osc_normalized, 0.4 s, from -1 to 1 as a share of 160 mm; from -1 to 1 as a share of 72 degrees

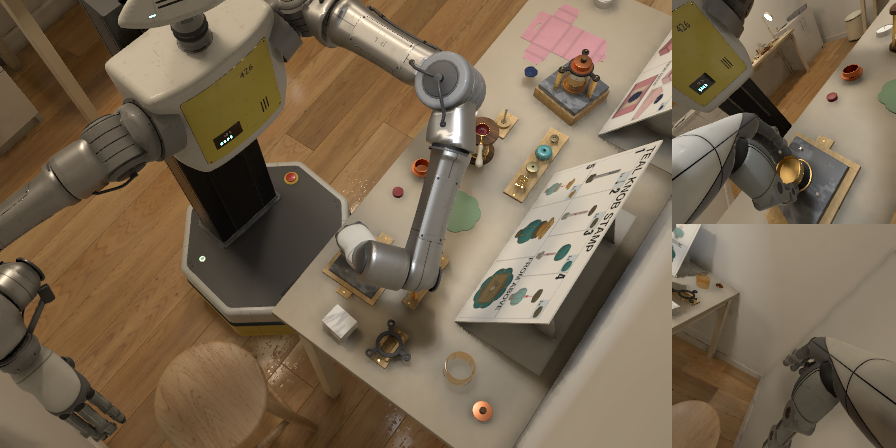R 384 -554 243, 0 0 -100, 100 0 0, 104, tips 9 -10 133, 25 112 135, 7 113 135, -11 113 131. L 482 -19 53, 0 0 -100, 96 -29 0, 37, tips 14 -24 134, 26 -77 135, 6 -77 135, -11 -46 60. Base. Camera 888 -371 1301, -36 26 -89, 71 70 -8

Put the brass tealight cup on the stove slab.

[0.000, 0.000, 0.000, 0.000, 0.000, 0.000, -1.00, 0.000, 0.000, 0.000, 0.000, 0.000, 0.000, 0.000, 0.000, 0.000, 0.000, 0.000, 0.000, -0.007, 0.012, -0.016, 0.000, 0.000, 0.000, 0.58, -0.006, -0.001, 0.000, 0.000, 0.000, 0.000, 0.000, 0.000, 0.000, 0.000, 0.000, 0.000, 0.000, 0.000, 0.000]
